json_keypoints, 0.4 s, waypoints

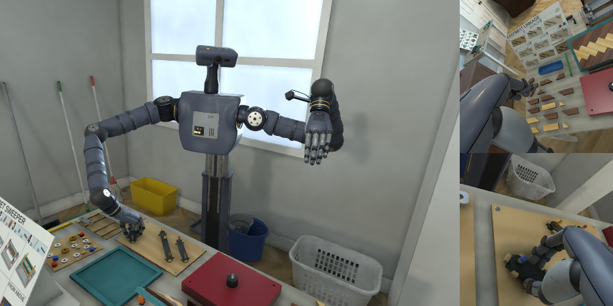R 416 -201 24, 0 2 -100, -60 80 1, 20, tips 14 30 125, 23 65 125, 6 65 126, -10 43 56, -22 42 51. L 408 454 470, 0 0 -100, -100 0 0, 96, tips 15 12 123, 21 -106 124, 4 -106 125, -13 -107 122, -28 -104 102. Base. Camera 1260 415 718, -92 -24 -30, -27 96 6
{"right": {"points": [415.7, -203.4, 143.5, 428.0, -217.2, 23.2, 403.7, -185.1, 23.8], "thumb": [14.1, 29.6, 124.7], "index": [23.5, 64.9, 125.1], "middle": [6.3, 64.8, 125.8], "ring": [-10.5, 42.7, 56.0], "little": [-22.2, 42.2, 50.9]}, "left": {"points": [408.1, 454.0, 590.3, 350.1, 453.9, 470.3, 466.1, 453.9, 470.3], "thumb": [15.0, 12.0, 123.1], "index": [21.1, -105.7, 124.2], "middle": [4.0, -106.2, 125.3], "ring": [-12.6, -106.9, 121.5], "little": [-28.2, -104.4, 102.2]}, "base": [0.0, 0.0, 0.000]}

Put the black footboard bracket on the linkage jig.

{"right": {"points": [415.0, -201.9, 145.5, 428.9, -218.5, 25.5, 402.7, -183.8, 25.5], "thumb": [14.1, 28.0, 124.7], "index": [23.4, 65.5, 124.9], "middle": [6.3, 66.8, 125.8], "ring": [-9.8, 42.1, 55.8], "little": [-21.4, 41.3, 50.8]}, "left": {"points": [408.7, 453.4, 589.9, 350.7, 453.4, 469.9, 466.7, 453.3, 469.8]}}
